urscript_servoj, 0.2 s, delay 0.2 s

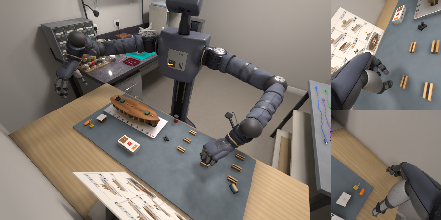R joints 77 51 -51 94 -119 88 -147, 618 -304 234, 0 0 -100, 100 0 0, 96, tips 15 -12 123, 21 106 124, 4 106 125, -13 107 122, -28 104 102. L joints 85 71 -91 88 113 -51 -46, 566 367 87, 8 0 -100, -62 78 -5, 7, tips 15 -31 125, 16 -63 125, 6 -44 74, -10 -41 66, -21 -40 59. Torso joints 620. Base. Camera 963 327 671, -67 -30 -67, -45 89 6
servoj([1.3441, 0.8941, -0.8978, 1.6403, -2.0749, 1.5377, -2.5679]) # right
rq_move(0) # right
set_thumb([0.015, -0.012, 0.123]) # right
set_index([0.021, 0.106, 0.124]) # right
set_middle([0.004, 0.106, 0.125]) # right
set_ring([-0.013, 0.107, 0.122]) # right
set_little([-0.028, 0.104, 0.102]) # right
servoj([1.4880, 1.2342, -1.5935, 1.5312, 1.9788, -0.8885, -0.7979]) # left
rq_move(235) # left
set_thumb([0.015, -0.031, 0.125]) # left
set_index([0.016, -0.063, 0.125]) # left
set_middle([0.006, -0.044, 0.074]) # left
set_ring([-0.010, -0.041, 0.066]) # left
set_little([-0.021, -0.040, 0.059]) # left
set_torso([0.620])
set_base([0.000, 0.000, 0.0000])

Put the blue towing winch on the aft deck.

servoj([1.3410, 0.8955, -0.8981, 1.6416, -2.0754, 1.5351, -2.5675]) # right
servoj([1.4143, 1.1601, -1.5485, 1.0614, 2.1706, -1.0372, -1.0972]) # left
rq_move(237) # left
set_thumb([0.014, -0.030, 0.125]) # left
set_index([0.015, -0.063, 0.125]) # left
set_torso([0.621])
set_base([0.000, 0.000, -0.0001])
